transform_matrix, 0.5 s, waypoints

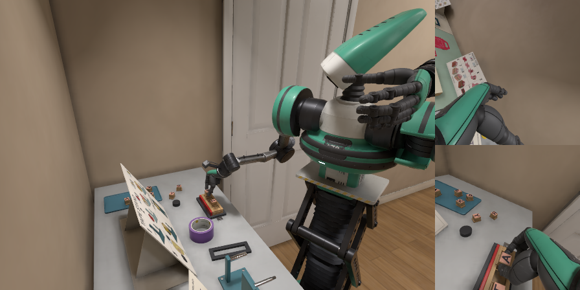R 226 -477 70, 26 -12 -96, -42 -91 0, 9, tips 16 29 124, 16 60 125, 7 45 62, -10 43 56, -22 41 51. L 427 131 634, 54 -84 -9, -82 -55 19, 96, tips 15 12 123, 21 -106 124, 4 -106 125, -13 -107 122, -28 -104 102. Base. Camera 929 277 718, -66 -65 -38, -70 72 -1
right matrix: 0.869 -0.423 0.256 0.226 -0.405 -0.906 -0.122 -0.477 0.284 0.003 -0.959 0.070; gripper: 0.009; thumb: 0.016 0.029 0.124; index: 0.016 0.060 0.125; middle: 0.007 0.045 0.062; ring: -0.010 0.043 0.056; little: -0.022 0.041 0.051
left matrix: 0.202 -0.815 0.542 0.427 0.030 -0.548 -0.836 0.131 0.979 0.185 -0.086 0.634; gripper: 0.096; thumb: 0.015 0.012 0.123; index: 0.021 -0.106 0.124; middle: 0.004 -0.106 0.125; ring: -0.013 -0.107 0.122; little: -0.028 -0.104 0.102
base: 0.000 0.000 0.000

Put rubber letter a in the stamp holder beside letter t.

right matrix: 0.869 -0.423 0.258 0.219 -0.404 -0.906 -0.125 -0.476 0.287 0.004 -0.958 0.059; gripper: 0.000; thumb: 0.017 0.046 0.119; index: 0.018 0.044 0.119
left matrix: 0.203 -0.815 0.543 0.426 0.030 -0.549 -0.835 0.130 0.979 0.186 -0.087 0.634
base: 0.000 0.000 -0.001
